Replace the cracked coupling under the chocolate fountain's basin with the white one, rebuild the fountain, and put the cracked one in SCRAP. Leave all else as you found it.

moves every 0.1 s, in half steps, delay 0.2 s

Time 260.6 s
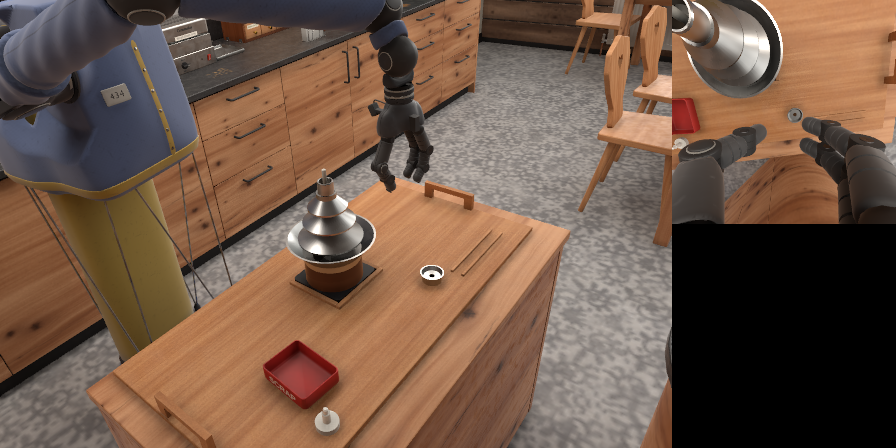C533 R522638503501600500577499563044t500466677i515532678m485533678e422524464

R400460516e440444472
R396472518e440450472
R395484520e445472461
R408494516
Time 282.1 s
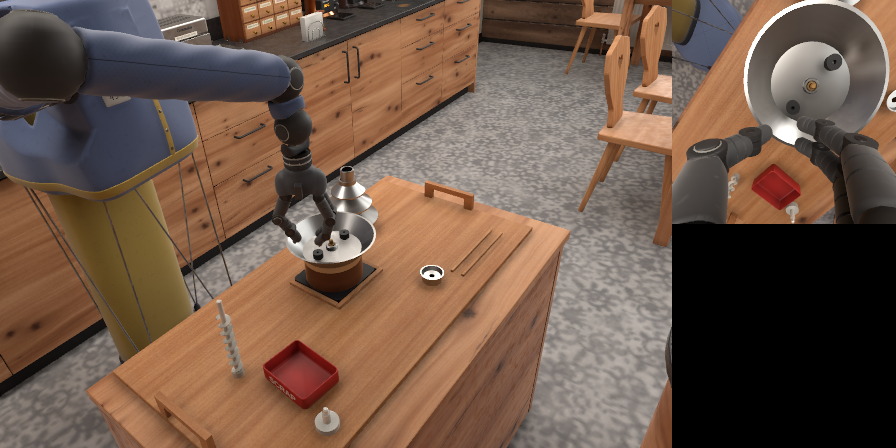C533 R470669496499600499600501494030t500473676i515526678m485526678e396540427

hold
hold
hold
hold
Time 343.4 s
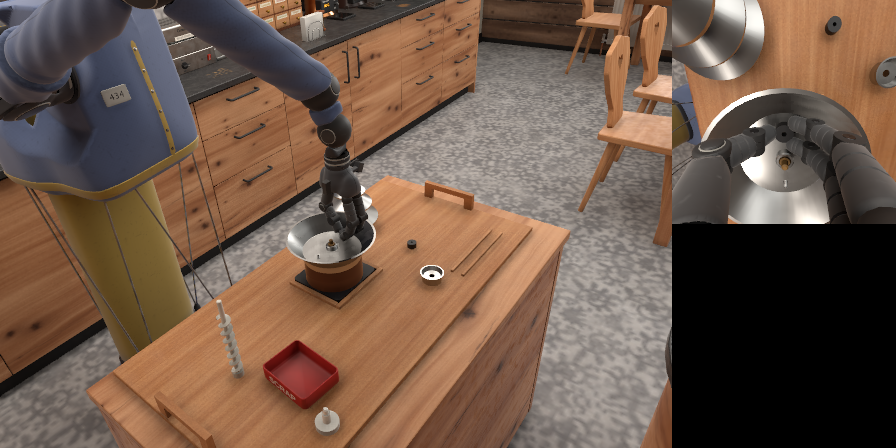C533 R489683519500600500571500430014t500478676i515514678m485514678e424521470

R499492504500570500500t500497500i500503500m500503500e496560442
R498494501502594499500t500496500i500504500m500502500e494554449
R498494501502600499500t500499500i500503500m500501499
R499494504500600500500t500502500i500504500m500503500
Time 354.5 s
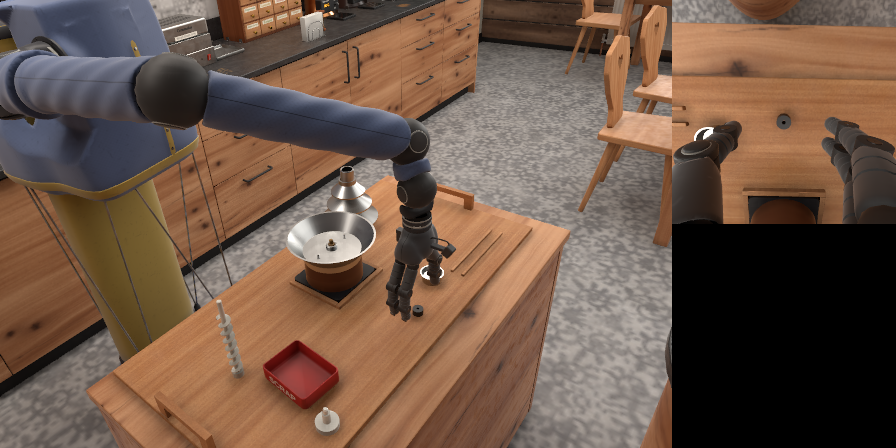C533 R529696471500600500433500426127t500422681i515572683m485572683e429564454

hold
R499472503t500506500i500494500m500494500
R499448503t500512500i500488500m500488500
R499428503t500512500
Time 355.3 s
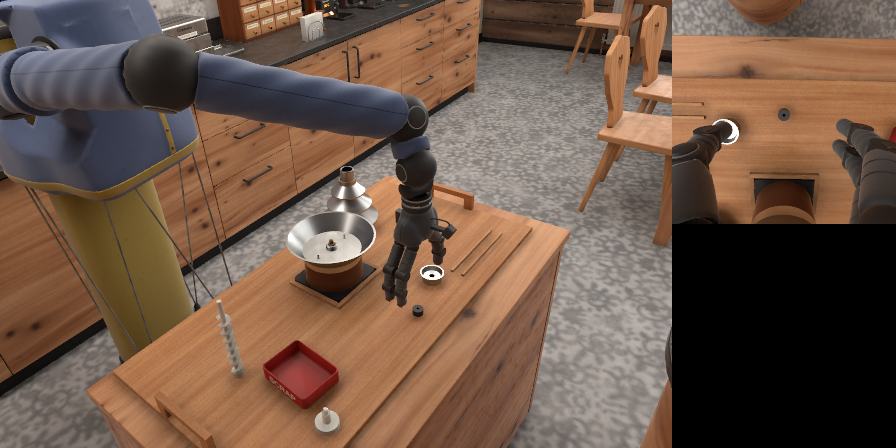C533 R529682471501600500433500426134t500421677i515577679m485577678e426555453

R437454551501556502500t500507500i500488500m500488500
R427468558501566502500t500508500i500489500m500488500
R426482563501570502500t500508500i500488500m500488500e474508466
R426492563503572501500t500508500i500488500m500488500e477516468
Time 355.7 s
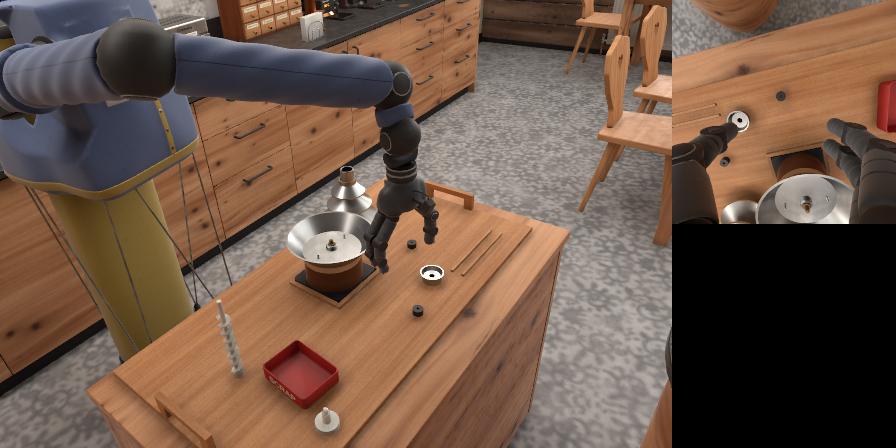C533 R520669478501600499414500450112t500429677i515564678m485563678e420549447

R426496563503572501500t500508500i500488498m500488497e480522471
R426502563503572501500t500509500i500488493m500488492e483526474
R424504563501572502500t500510500i500488487m500488486
R424508563501566502500t500510500i500488484m500488485e492506490
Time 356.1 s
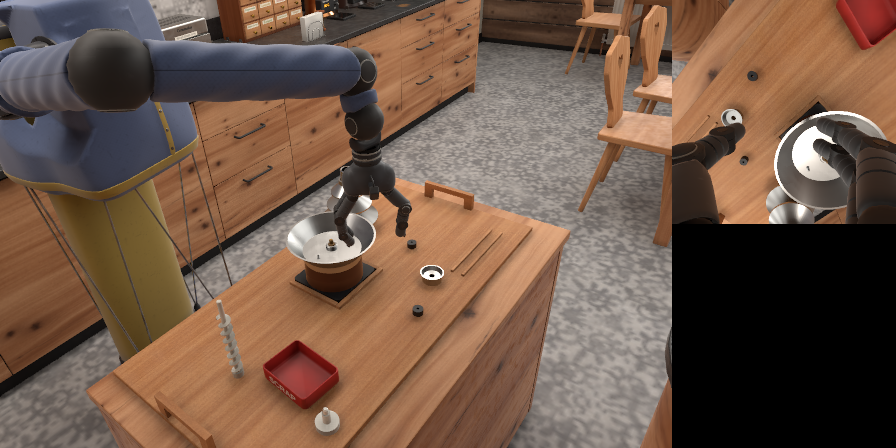C533 R504666491501600499400501502089t500438677i515550678m485549678e413551439

R426514563503560501500t500510497i500489489m500489490e496468506
R438514554503548501500t500512490i500492494m500496495e498452513
R454516540501530504500t500512485i500497498m500498498e503462516
R474512523503516503500t500512485i500497499m500497499e501480508
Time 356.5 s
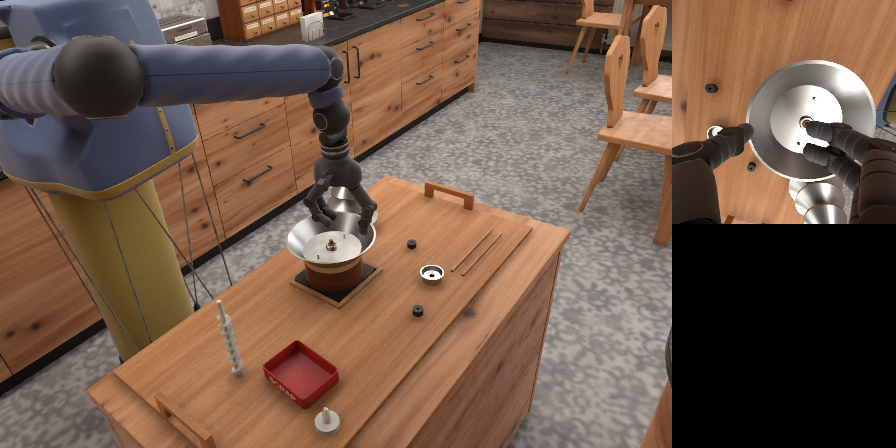C533 R488668504501600499414502551061t500450676i515534662m485533662e410549436

R491506509503506501500t500510491
Rt500506499i500499500m500499500
Rt500500504i500495498m500496498
Rt500495502i500499500m500499500
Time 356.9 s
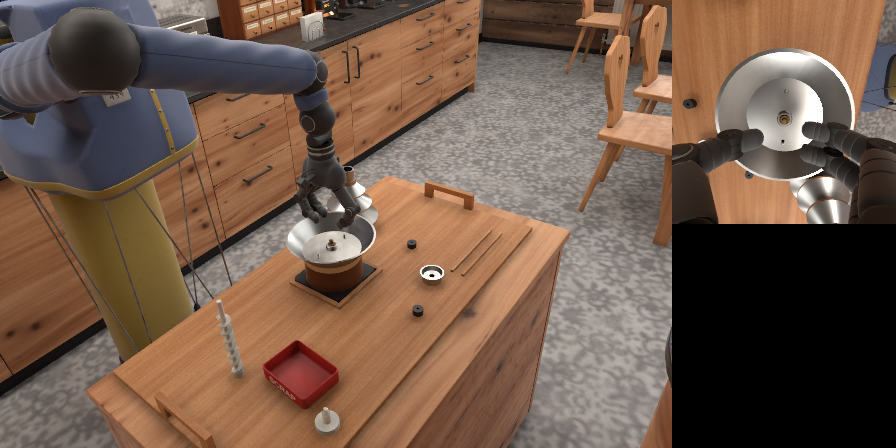C533 R481671509500600500423500564041t500466660i515529660m485530660e410543438

Rt500500497
Rt500502496i500502501
hold
Rt500503499
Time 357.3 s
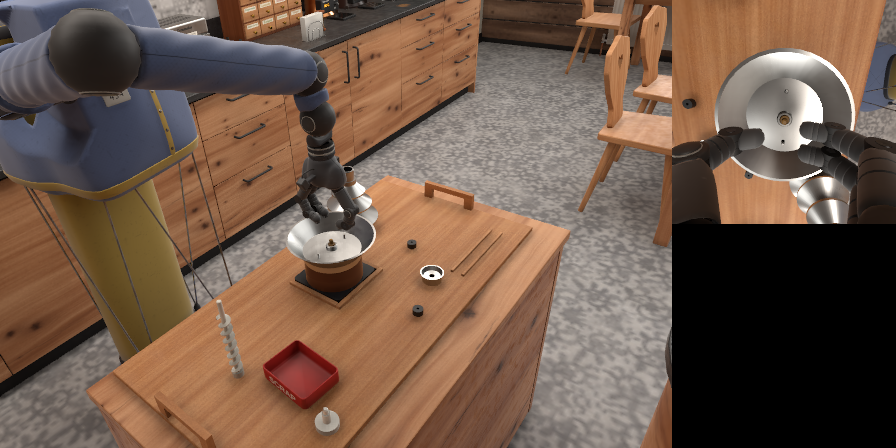C533 R481671509500600500423500563040t500465661i515527660m485528659e410543438

hold
Rt500502500
hold
R499500503
R499516503
R501534502
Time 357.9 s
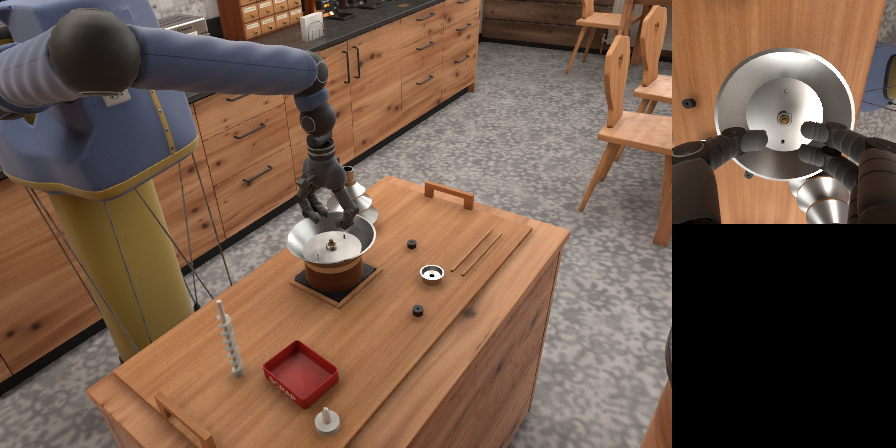C533 R481671509500600500423500563036t500470658i515528660m485528660e410543438

R501548502
R501552502
R499548503
R499538503e509524503
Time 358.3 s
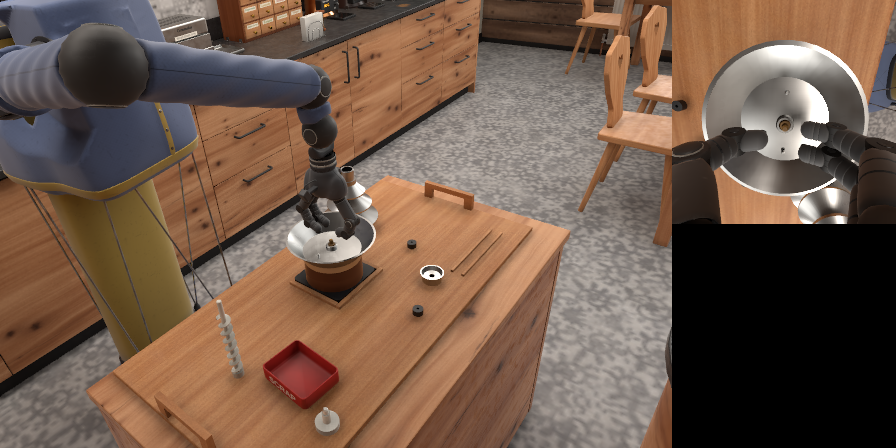C533 R482679509500600500423500563036t500470658i515528660m485528660e412548438

R499526503
R499516503
R498508501
hold
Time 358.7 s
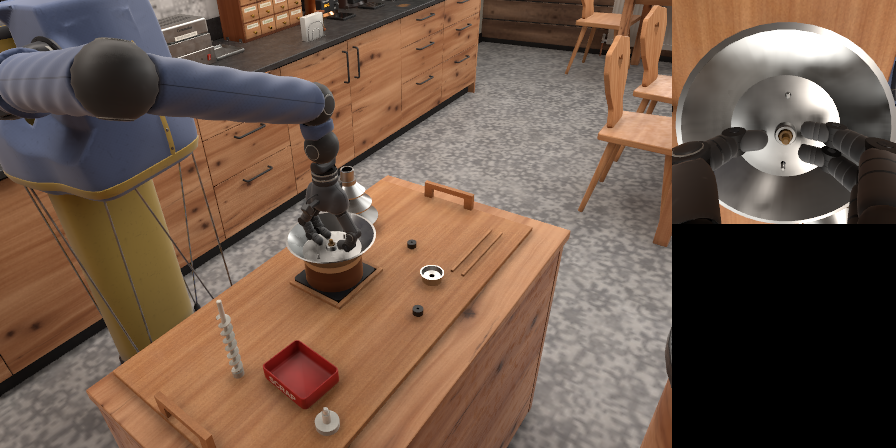C533 R482687509500600500423500563036t500470658i515528660m485528660e414553439

R499498503
hold
hold
R499502503
R499508503
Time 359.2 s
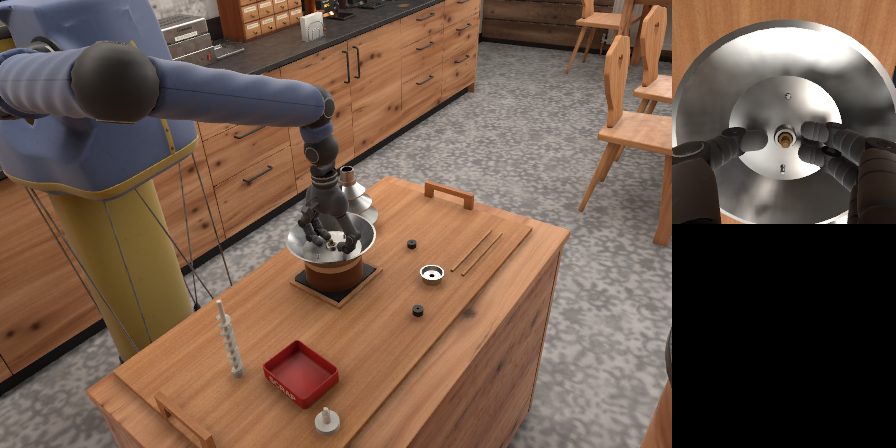C533 R481688509500600500423500563036t500470658i515528660m485528660e414554439

R499510503
R501508502
R501498502
hold
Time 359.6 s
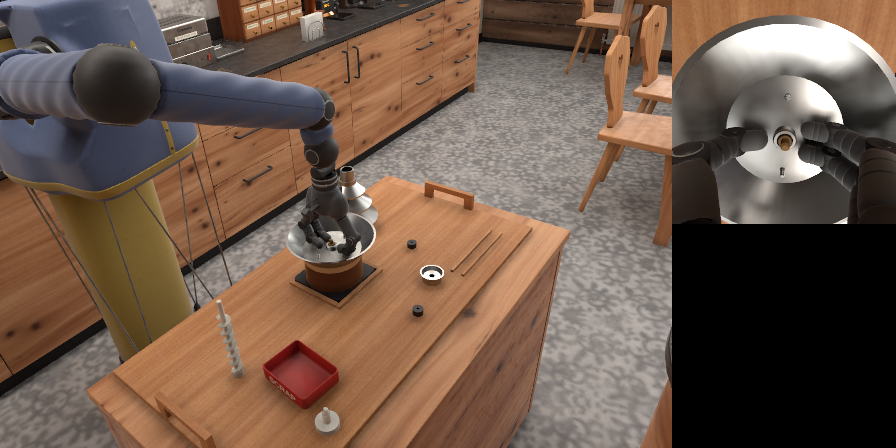C533 R481689509500600500423500563036t500470658i515528659m485528659e414555439

R499498503
hold
hold
Rm500501501
Rt500505500i500496500m500496500
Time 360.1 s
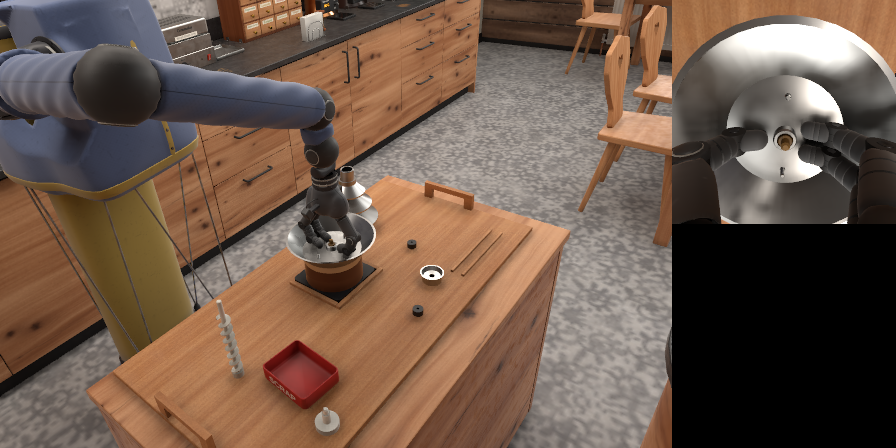C533 R481689509500600500423500563036t500470658i515528660m485528660e414556439

R501498502
Ri500495500m500495500
Rt500503500i500496500m500495500
Ri500496500m500496500
Rt500502500i500496500m500495500
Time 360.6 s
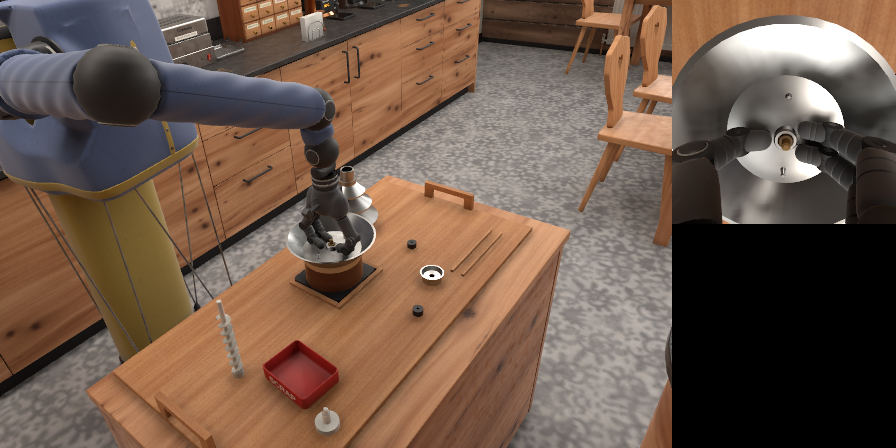C533 R482689509500600500423500563027t500474658i515524660m485524660e414556439

Rt500503500i500496500m500495500
Rt500504500i500496500
Rt500501500i500500501m500501500
Rt500505497i500496498m500495498
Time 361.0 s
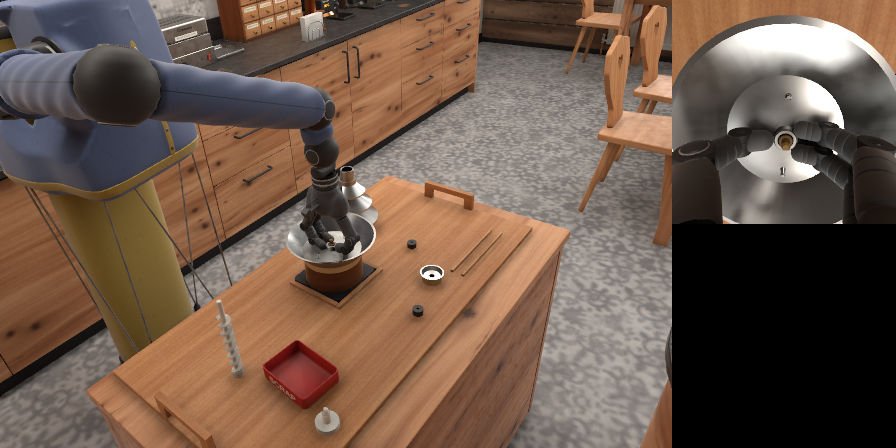C533 R482689509500600500423500563021t500477659i515520660m485519660e414556439

Rt500512493i500490495m500489495
R499498503t500518488i500484491m500484491
Rt500517490i500485492
Rt500519490i500483492m500483492
Rt500518490
Rm500483491
hold
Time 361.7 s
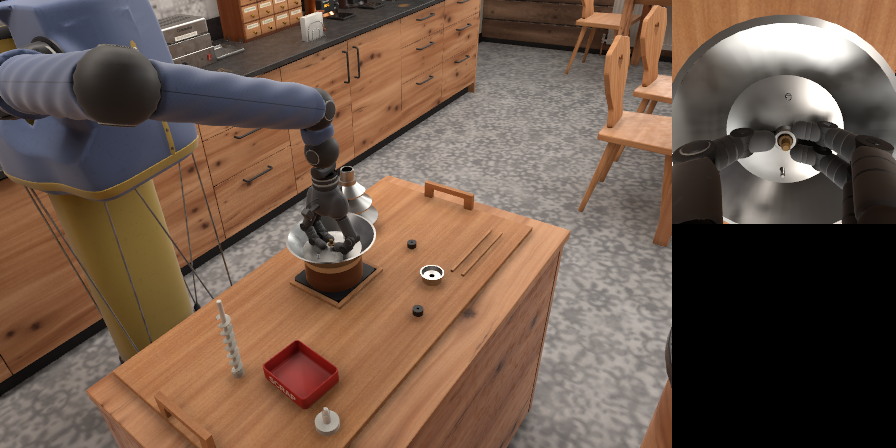C533 R481689509500600500423499563017t500479658i515519660m485518660e414556439

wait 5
R500488500
R498474501
R499456503
R497442503
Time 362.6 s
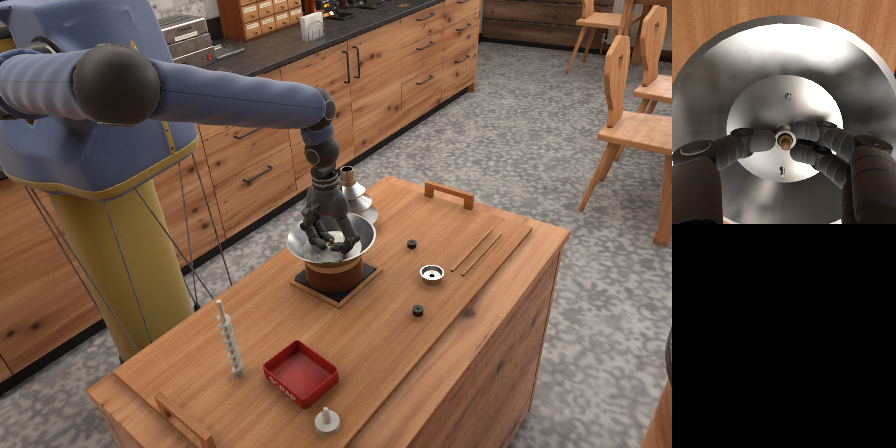C533 R481689509499600500423499563017t500479658i515519661m485518661e414555439

R489432497
R477430489e469456483
R452442470e451462466
R430460456i500483489m500482489e434476448
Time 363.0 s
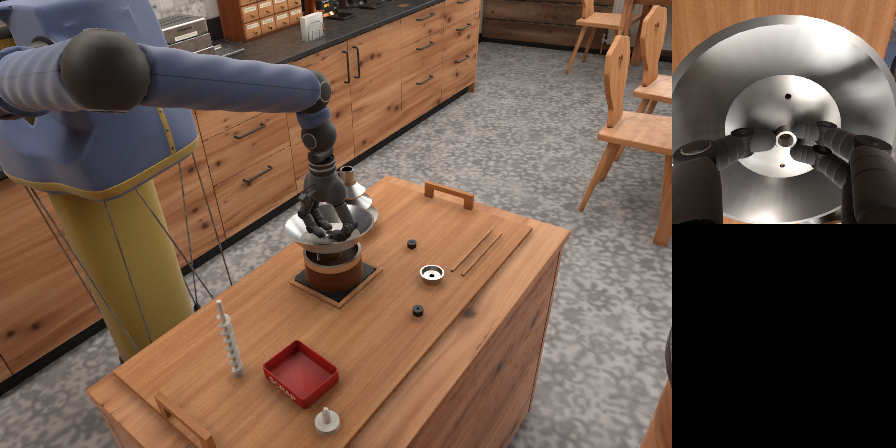C533 R481678509500600500422500563017t500479658i515519661m485518661e411549437

R417482446e425492441
R413500442e423502439
R414518444e426514442
R417528447e430522447
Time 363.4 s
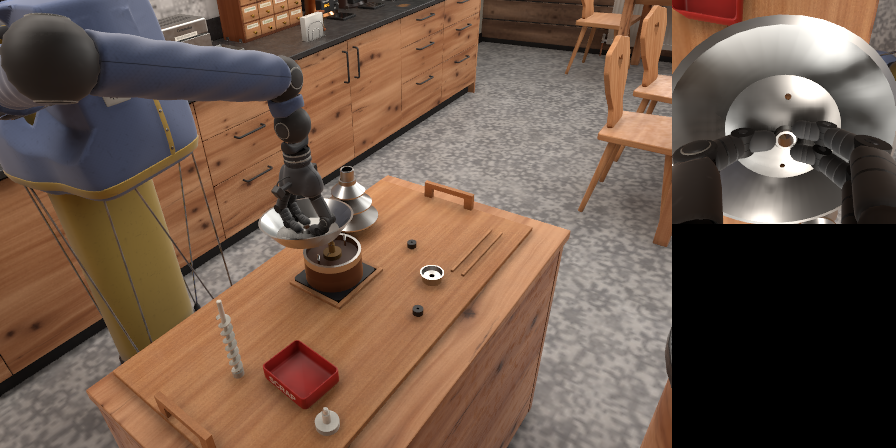C533 R467670499501600500423500563017t500479658i515519661m485518661e397542427

R420540451498500501500e432532449
R423552452e435540452
R433564457e447544461
R443572462
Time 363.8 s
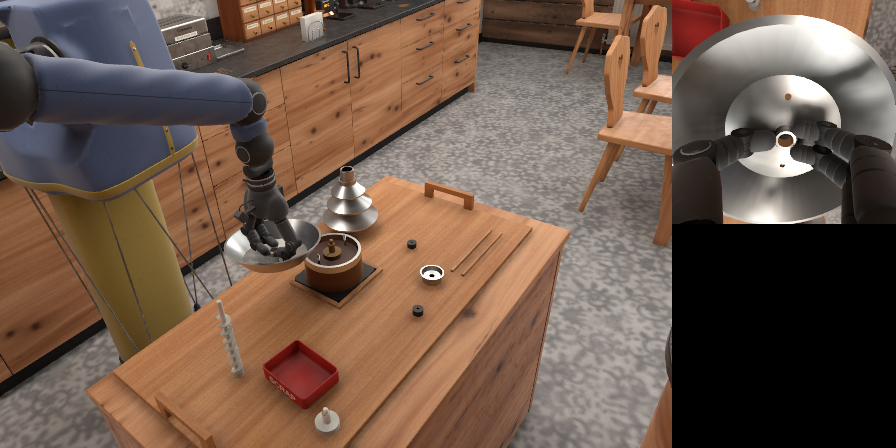C533 R448676487501600500422501563017t500479658i515519661m485518661e381546415

R457576472
R471574482
R484568491t500517491e497548491
R493558498e503540495
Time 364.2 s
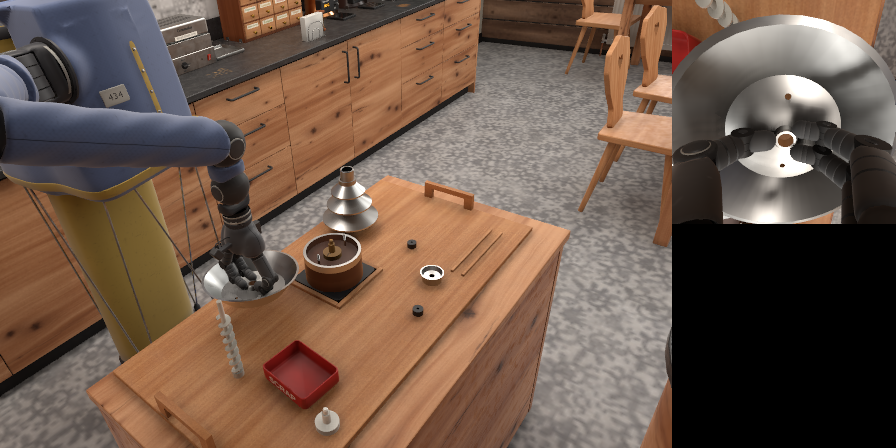C533 R435693478501600500422501563017t500479658i515519661m485518661e371557408

R496546501e503534497
R499536503e504530499
R501524502e504520501
R499514503
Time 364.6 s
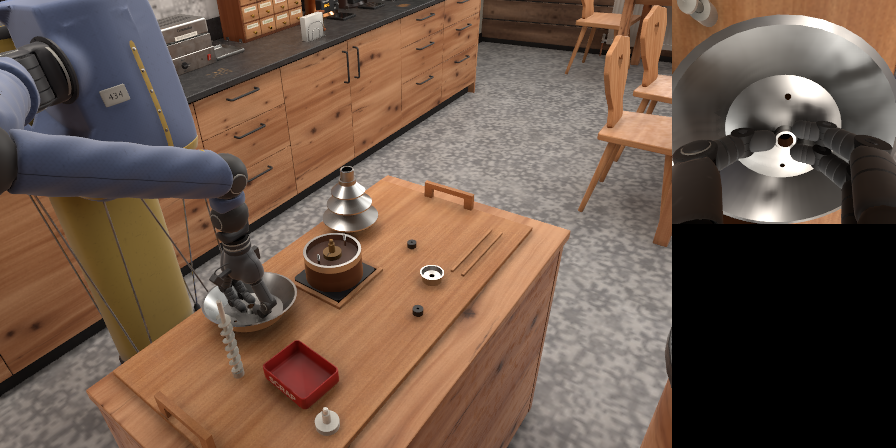C533 R433707477500600500423500563017t500479658i515519661m485518661e372566407

R499506503
hold
hold
R500502500t500510496i500491496m500491496
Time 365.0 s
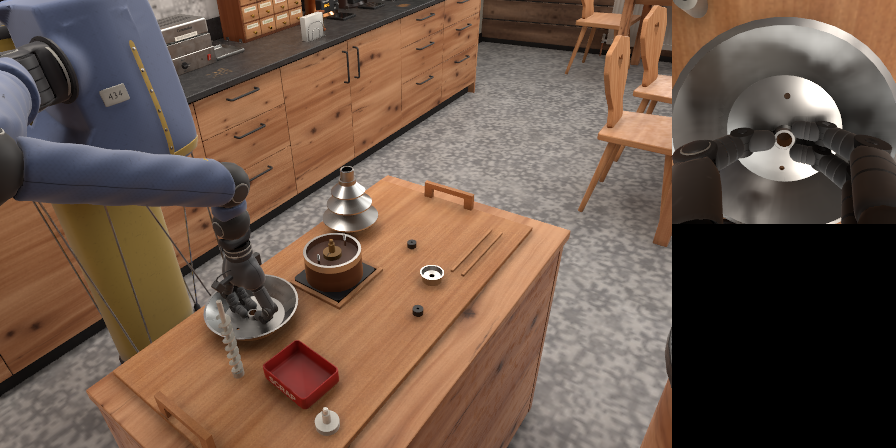C533 R433710477500600500422501563017t500478659i515518660m485518660e373568407

R501498497t500500501i500499500m500499500
R500496500t500498500i500501500m500501500
Rt500497500i500503500m500503500
R499492503t500496500i500504500m500504500
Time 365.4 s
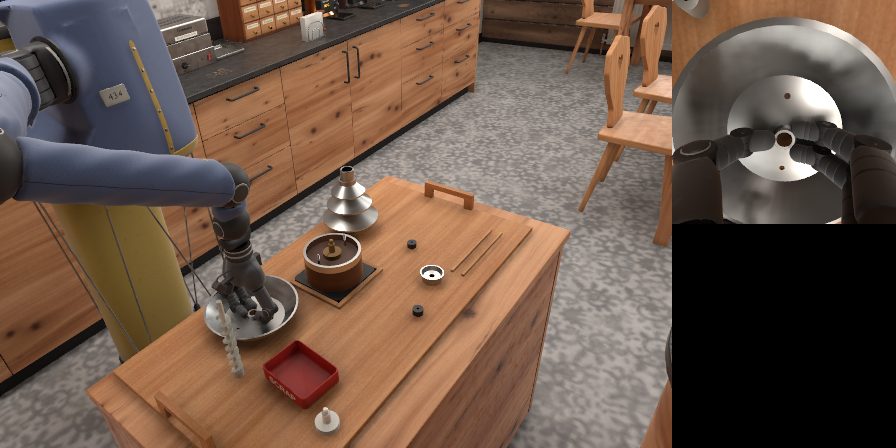C533 R433710476500600500422500563018t500478659i515518660m485518660e373568407

R499488503t500492500i500509500m500509500
Rt500494500i500508500m500508500
hold
Rm500503500
